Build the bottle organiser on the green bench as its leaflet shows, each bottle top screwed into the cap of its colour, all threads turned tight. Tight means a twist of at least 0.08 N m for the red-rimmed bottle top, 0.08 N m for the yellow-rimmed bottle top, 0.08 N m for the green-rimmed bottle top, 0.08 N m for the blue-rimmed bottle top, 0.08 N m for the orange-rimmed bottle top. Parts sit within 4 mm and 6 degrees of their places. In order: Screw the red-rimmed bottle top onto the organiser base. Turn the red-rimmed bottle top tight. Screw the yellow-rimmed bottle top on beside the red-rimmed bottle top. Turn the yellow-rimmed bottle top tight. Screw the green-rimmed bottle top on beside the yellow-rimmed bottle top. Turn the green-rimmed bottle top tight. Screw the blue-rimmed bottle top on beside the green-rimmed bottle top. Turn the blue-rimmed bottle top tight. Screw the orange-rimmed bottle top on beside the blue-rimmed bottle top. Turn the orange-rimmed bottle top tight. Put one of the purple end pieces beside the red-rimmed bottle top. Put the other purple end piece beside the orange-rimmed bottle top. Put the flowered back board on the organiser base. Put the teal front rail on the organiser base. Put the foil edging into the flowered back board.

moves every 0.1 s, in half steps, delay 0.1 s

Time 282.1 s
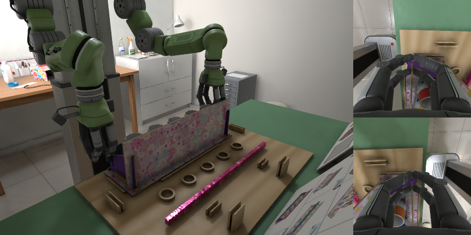C524 R450584378501600501428500570000t519495646i518508646m482507647r482491646e401524437 L531584460499600500572500431000t518508644i518496643m482493645r482508645e471526508

R499526501 L499526501t500503501i500497501m500502499r500498499
R499528501 L499526501t500504501i500495502m500501500r500499500
R499524501 L499524501m500501500r500499500
R499520501 L499520501499500501500t500498499i500503499m500507497r500493497
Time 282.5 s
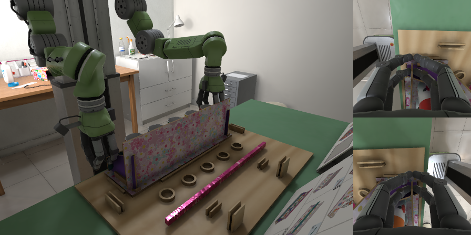C524 R450590378500600501428500570000t519495646i518508646m482507647r482491646e401526437 L531590460499600500572500430002t518510645i518493644m482492645r482509645e471527508

R499512501 L499514501t500491496i500512494m500515493r500486493
R499508501 L499508501t500490496i500514493m500516492r500484492
L499504501t500495498i500508496m500512494r500487494
R499500501 L499500501t500503501i500497501m500502499r500497499
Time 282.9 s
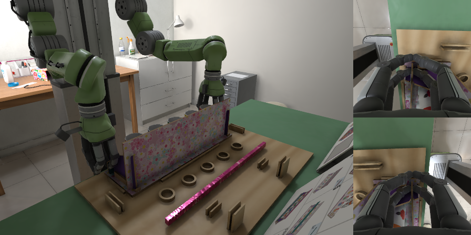C524 R450593378500600501428500570000t519495646i518508646m482507647r482491646e401527437 L531593460499600499572500431000t518507643i518496643m482493645r482508645e471528508

Lt500504502i500495502m500501500r500499500
Ri500497499 Lm500501500r500499500
Lt500497499i500503499m500507497r500493497
Lt500491496i500512495m500515493r500486493
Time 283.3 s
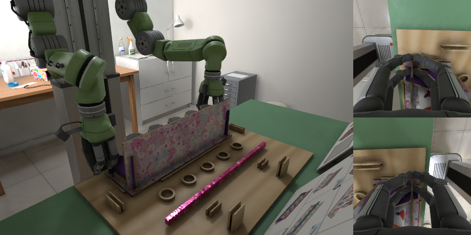C524 R450593378501600501428500570000t519495646i518508646m482507647r482491646e401527437 L531593460499600499572500431003t518511645i518492644m482491645r482509645e471528508

Lt500490496i500514494m500516492r500484492
Lt500496498i500507497m500512495r500488495
Lt500503501i500496501m500501499r500499499
Lt500504501i500495502m500501500r500499500
Rt500500499i500498499m500496498r500503498 Lt500504501i500495502m500499500r500501500
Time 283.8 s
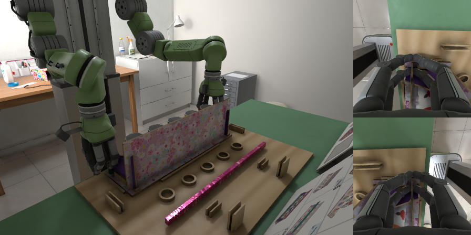C524 R450593378501600501428500570000t519495646i518508646m482507647r482491646e401527437 L531593460499600499572500431000t518508644i518495643m482492645r482508645e471528508

Rt500496500i500502500m500501500r500500499 Lt500503502i500495502m500498501r500502501
Rt500492500i500505500m500505500r500497500 Lt500502502i500495502m500496501r500503501
Ri500506500m500505500r500497500 Lm500496501r500503501
Ri500504501m500504500r500497501
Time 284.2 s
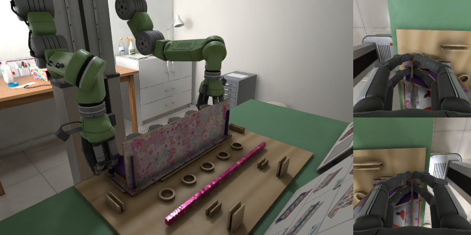C524 R450593378501600501428500570003t519491646i518509646m482509647r482490646e401527437 L531593460499600499572500431008t518513646i518489646m482490646r482511646e471528508

R499498501t500499500 L499498501
R499482501499500501500 L499482501500500497500
R499460501497500503500 L499462501503500494500
R500434503491500508500 L497436500509500492500
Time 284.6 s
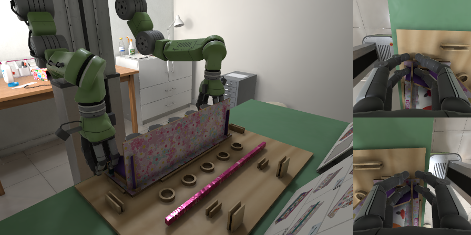C524 R450591378500600500428500570011t519487646i518514647m482513647r482487647e401527437 L531591460500600499572500431010t518513647i518487647m482487646r482512646e471528509

R503414503487500513500 L497412497514500489500
R511400497489500511500 L502400490513500490500
R521394490493500507500 L510396479507500493500
R545410484500498503500 L519410456501500499500
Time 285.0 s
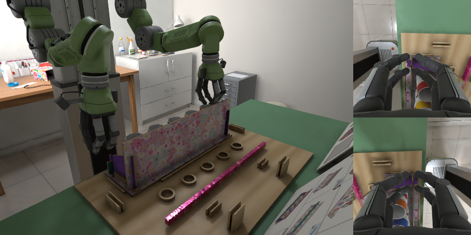C524 R451574378493599492428501570011t519487646i518514647m482513647r482487647e402521437 L531574460507600507572500430010t518513647i518487647m482487646r482513646e471523507

R572434477504500499500t500498500i500501500m500502500r500498500 L525432431499500504500t500501500i500498500m500498500r500502500
R594462473506500494500t500494500i500506500m500506500r500494500 L529460410496500507500t500506500i500494500m500494500r500506500
R604488472507500493500 L531486397493500507500r500506500
R606502472509500492500 L531502394491500508500
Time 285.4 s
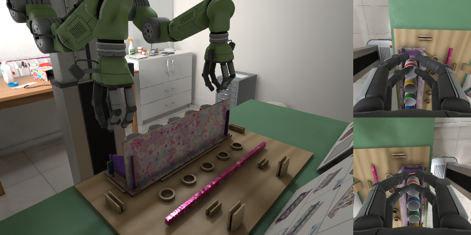C524 R466559373494600493428500570015t519484646i518515647m482515647r482485647e414514427 L536559446506600506572500431014t518515647i518485647m482485646r482514646e482515496

R605508470507500490500 L532508399490500507500
R594524464504500493500 L539526409
R581546454503500494500 L546546421494500503500
R570562448 L552562433
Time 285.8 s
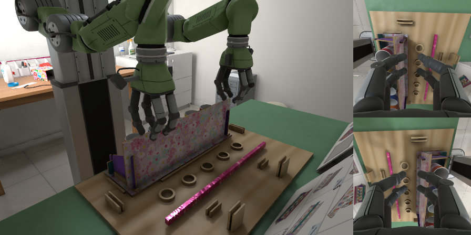C524 R489561366498600499428499569023t519481646i518519647m482519647r482481647e431512414 L544562423501600502572501430022t518519647i518481647m482481647r482519646e494513479

R561572446 L557572441
R550580451 L551580453
R539584462 L540584464
R521576479 L521574482
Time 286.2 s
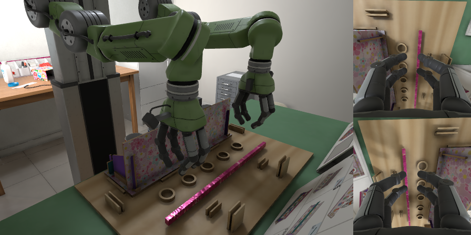C524 R503577354498600501428498569023t519481646i518519647m482519647r482481647e444510403 L556577409499600502572502430022t518519647i518481647m482481647r482519646e506510467

R504560493 L506558497
R494534503 L497536503
R493512504 L496512504
hold
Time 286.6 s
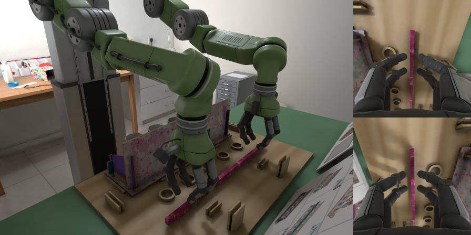C524 R506590351499600500428499569023t519481646i518519647m482519647r482481647e448509400 L559590406499600501572501431022t518519647i518481647m482481647r482519646e509509463

hold
hold
R499500501
R493504496t500501501i500499500 L504504510t500499500
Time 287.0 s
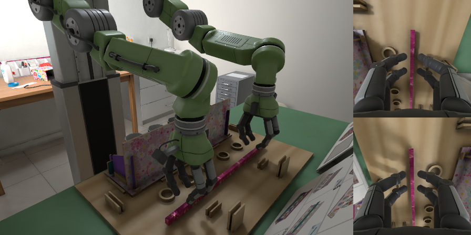C524 R506590351500600500428500569023t519481646i518519647m482519647r482481647e448510400 L559590406500600500572500431022t518519647i518481647m482481647r482519646e509509463

R476514479 L521514527499500499500
R466526471t500503500i500497500m500497500r500503500 L529526536i500501500
R473536478t500504498i500493498m500493498r500507498 L521536527t500496498i500506498m500506498r500494498
R486534489499500499500t500502500i500498500m500499500r500502500 L510534516t500498500i500501500m500501500r500499500
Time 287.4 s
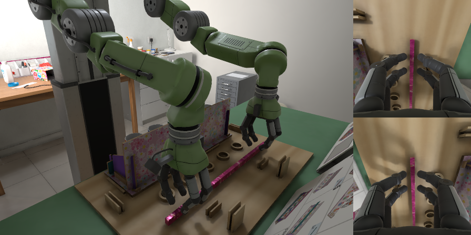C524 R502594347500600500428500569020t519482647i518518647m482519647r482481647e447510397 L563594410500600500572500431021t518518647i518481647m482481647r482519646e511510465

R494520497t500505500i500495500m500496500r500505500 L504520507t500496500i500504500m500504500r500496500
R496506501m500497501 L500506503t500497501i500503501m500503501
Rt500505500i500495500m500496500r500505500 Lt500496500i500504500r500496500
Rt500505500i500499500m500495500r500505500 Lt500495500i500505500m500504500r500496500
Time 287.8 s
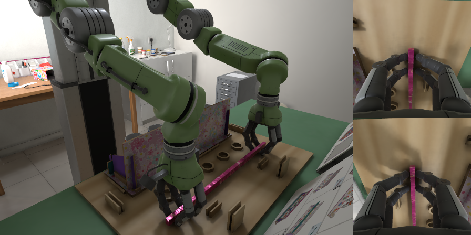C524 R501599345500600500428500569010t519487647i518514647m482514647r482487647e447509395 L565599412500600500572500431013t518514646i518485646m482485646r482515646e514509464

R497494503t500505500m500500499r500505500 L496494504t500495500i500505500m500505500r500496501
R497494503t500502499i500496499m500497499r500503499 L497492503t500500501i500501500m500505500r500496501
R497494503t500504497i500489496m500491496r500507496 L499492501t500501499i500500499m500500499r500495500
R497484503t500506497i500485494m500487495r500509495 L497484503t500495498i500505498m500504498r500496498
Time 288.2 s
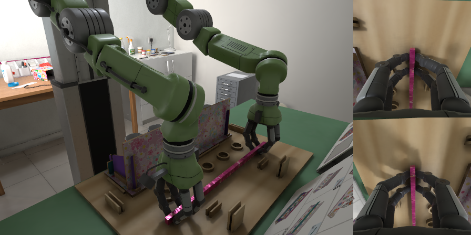C524 R501599345500600500428501569007t519490647i518514647m482514647r482490647e447509395 L565599412500600500572500430008t518511648i518488647m482488647r482512647e513509464

R497462503i500488495 L497462503t500492497i500511496m500510496r500492496
R493438507m500490496 L493440507t500491497i500513495m500512495r500491495
R481418518t500507497 L481418518
R469408531e467502529 L469408531m500511496r500491496
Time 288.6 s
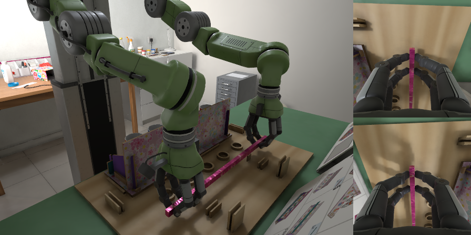C524 R501591346500600499428501569006t519490647i518511647m482512646r482490646e444511398 L565591412501600499572499431005t518510647i518488647m482488647r482510646e511511467

R453406543 L456406543e461506538
R444412552 L446410553
R440416556 L440414556
R439428557 L439428557
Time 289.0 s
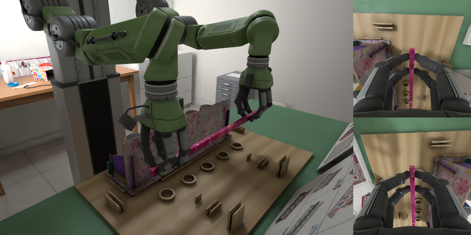C524 R492571354501600499428502570005t519490646i518511647m482512646r482490646e434513407 L556571421501600499572498430005t518510647i518488647m482488647r482510646e501514477

R434452564 L436454563
R437480562 L438480560
R451504548 L453504546
R470516529 L470516529
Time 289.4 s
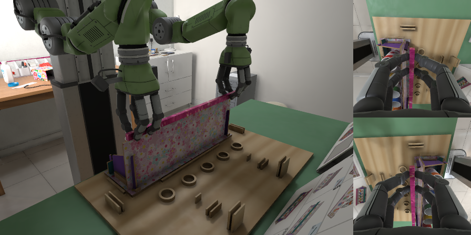C524 R478560367501600499428502570005t519490646i518511647m482512646r482490646e422514419 L543560433501600499572498430005t518510647i518488647m482488647r482510646e489516488

R489514511 L487514513
hold
hold
hold
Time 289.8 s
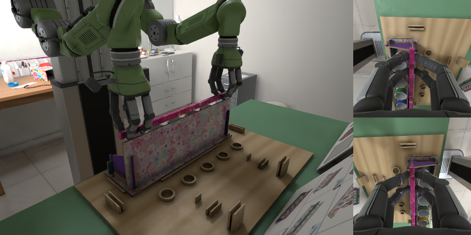C524 R474562371500600499428501570005t519490646i518511647m482512646r482490646e419516422 L539563437501600500572499430005t518510647i518488647m482488647r482510646e486517491

R497498503 L499498501
R499500501 L500500500
R501504499500502500500 L503504497
R501508499 L503508497
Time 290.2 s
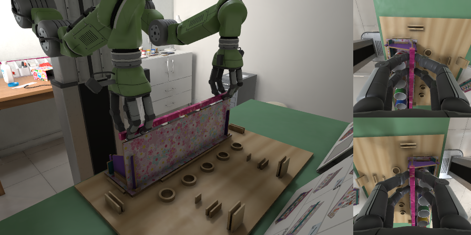C524 R475563370500600500428501570005t519490646i518511647m482512646r482490646e419516422 L539563437500600500572500430005t518510647i518488647m482488647r482510646e487517491

R500512500 L501510499
R499512501 L499510501
R497510503 L497510503
R497508503 L497508503
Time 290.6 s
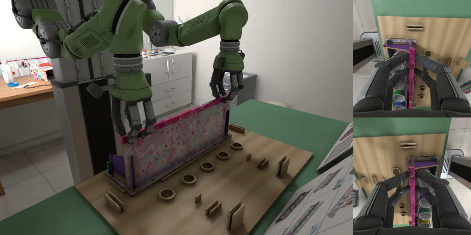C524 R475565370500600500429500570006t519490647i518511647m482512646r482490646e419517422 L540565436500600500572500430005t518510647i518489647m482488647r482510646e487518491

R499498501 L499498501
R500496500 L500496500
hold
Lt500491496i500511496r500492497
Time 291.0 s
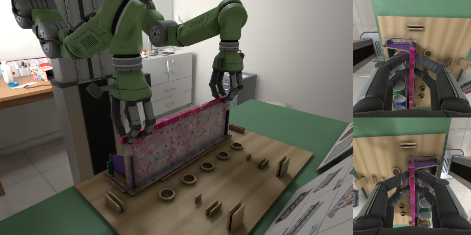C524 R475565370500600500429500570005t519490647i518511646m482511646r482490646e419517421 L540565436500600500572500430005t518510647i518489646m482489647r482510646e487518491

hold
hold
R497496503
R497498503
